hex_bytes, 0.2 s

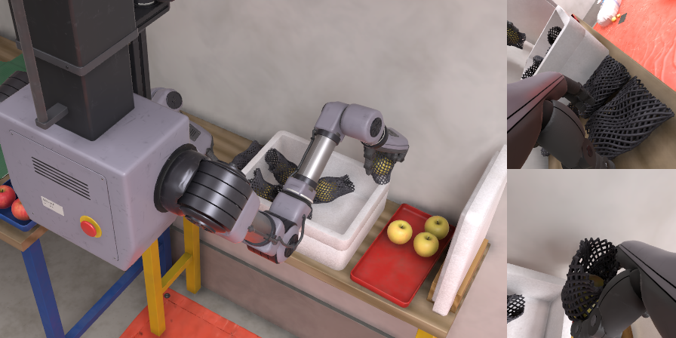R 351 1171 1272, 4 100 2, 79 -4 61, 59, tips 15 8 124, 24 81 125, 5 82 125, -12 43 56, -28 40 51. L -105 1327 1415, 13 97 22, -85 0 53, 82, tips 15 2 124, 25 -95 126, 5 -95 126, -11 -40 66, -27 -38 59. Base. Camera 1376, 2 69 73, 100 -3 0

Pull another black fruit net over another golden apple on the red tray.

9A16C17FB8398126328A98008008008008008008008008008008008008008008008297FE89C800800800258800800800800800800800800800800800800800800800800800800
